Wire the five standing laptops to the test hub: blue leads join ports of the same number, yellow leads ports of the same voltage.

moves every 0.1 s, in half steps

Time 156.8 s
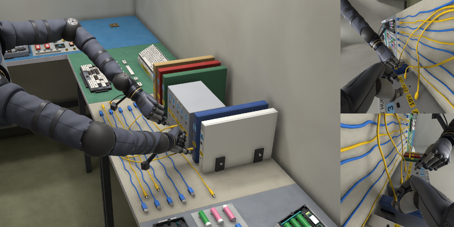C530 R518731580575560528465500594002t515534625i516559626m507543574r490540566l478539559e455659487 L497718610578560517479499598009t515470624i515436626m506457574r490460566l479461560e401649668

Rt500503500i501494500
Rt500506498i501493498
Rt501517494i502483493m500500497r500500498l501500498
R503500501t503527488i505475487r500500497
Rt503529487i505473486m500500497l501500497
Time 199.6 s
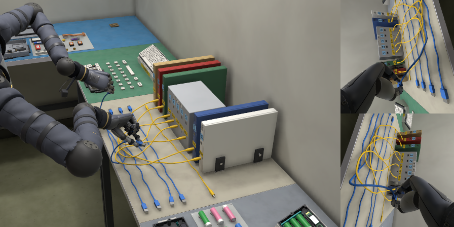C530 R474712567570568478530499595002t516535625i516559626m507545563r490543556l478541551e448667475 L439712659536568564413500549003t515466624i516442626m507455563r490457556l478458551e357642696

R498472599503468501500e529490557 L541470479497534499500t502486495i502515494
R498470599500468500500t501513496i502487496e529486562 L542470481497534499500t502484495i502516494
R498470599502468499500t502515495i503486495e526484561 L541470484497534499500t502482494i503518493
R502474597503468501500t502516494i503484494m500500499 L544476485499532498500
R509482594501470502500t502518493i503482493 L548482489499532498500
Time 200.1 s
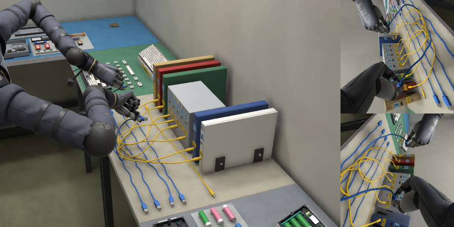C530 R474705596573568501501499600002t516535625i516559626m507545563r490543556l478541551e455663492 L452705654555568549432502573002t515466624i516442626m507455563r490457556l478458551e356635696

R523496587503470501500t502519493i502481492 L558496495498532501500t502485495i503515494
R537510582503470501500 L568510502498532501500t501487496i502514495
R547518577501470502500i503481493 L573518503497532499500t502485495i503515494
R553524574501470502500e511476553 L575524507497530499500t501487496i502514495
R552526568503474501500e509474558 L572524511500526500500t502485495i503515495
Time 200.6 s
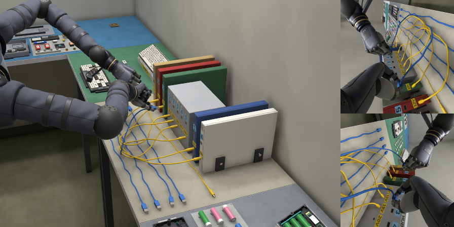C530 R485709619570569521473498596001t515535625i516559626m507545562r490543556l478541551e459658506 L472709655566569530456502590002t515466624i516442626m507455563r490457556l478458551e368633693

R552526559502480499500 L566524512500522500500t502487496i502514495
R547522541502486499500 L557520512499514498500t502485495i502516494
R542518526 L546518511499508498500t501490497i501510496
R531512513 L531512509t501492498i501509497
R519508506t502513496i503486495 L516508505500500500500
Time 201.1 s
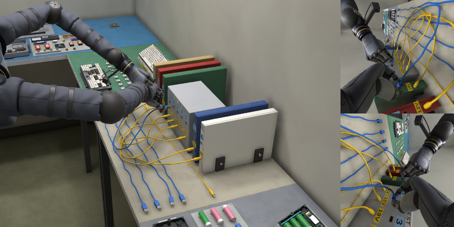C530 R496714628568568527465497594001t515535625i516559626m507545562r490543556l478541551e459653519 L485714657569568524465503594003t516466624i516442626m507455563r490457556l478458551e380637687

Rt501509498i501490497 L506504504
Rm500500501
Rt501510497
hold
R502500499
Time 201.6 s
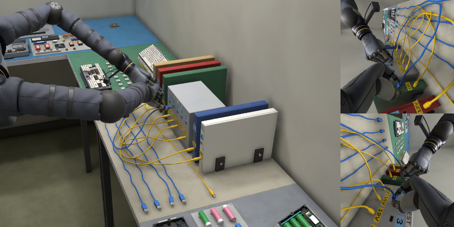C530 R496714628568568527465497594002t515535625i516559626m507545563r490543556l478541551e459653520 L485714658569568524465503594003t516466624i516442626m507455563r490457556l478458551e381638687

R505502502501502502500 L506498499500500504500
R506502504502504504500 L511498499499498507500
R508502503502504504500 L512498501
R510500502 L510500502
R508500503 L509500504
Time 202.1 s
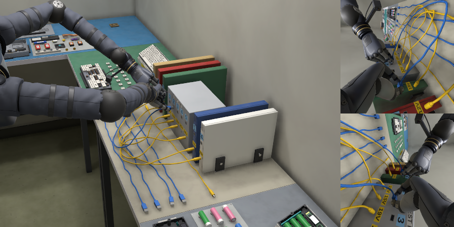C530 R498714629567569526468495595002t515535625i516559626m507545563r490543556l478541551e459653521 L488714658567571524464502593003t516466624i516442626m507455563r490457556l478458551e384635684

R508500503500498500500 L510500506500502500500t500490497
R514500502500496500500 L513500507500504500500t500488496i501511496
R518502500500496500500t500512496i502488496 L517502507t500486496i501512496
R518502500t499513496i502486495 L514502506500502500500t500485495i502514495
Rt498513496i503483494 Lt500483494i503515494
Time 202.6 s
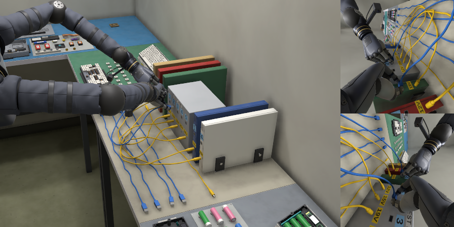C530 R499714630566569529465495593001t518537624i515561626m507545563r490543556l478541551e459650523 L489714659567571522467503594002t517466624i516443625m507455563r490457556l478458551e386635683

Rt497514496i503481493 L509502504t500481494i503517494
Rt497515495i504479492
Rt497516494i504478492m500500499 Lt501482494
hold
hold
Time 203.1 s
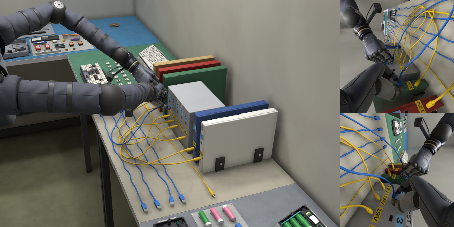C530 R499714630566569529465495594000t518538624i517561627m507545563r490543556l478541551e459649523 L489714658567571522467503594002t516465624i516442626m507455563r490457556l478458551e386635683

hold
Rt496515494
hold
hold
R512504496
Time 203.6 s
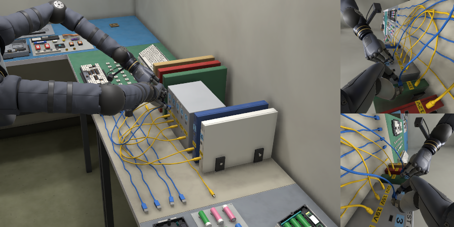C530 R499714630566569529465495594000t518538624i517561627m507545562r490543556l478541551e459649523 L489714658567571522467503594002t516466624i516442626m507455563r490457556l478458551e386635683

R503506496499502498500
R496508493499506498500
R492506493 L507502505
R489502496t502512497i501484494
R493498499t504507498i500489496 L503502505
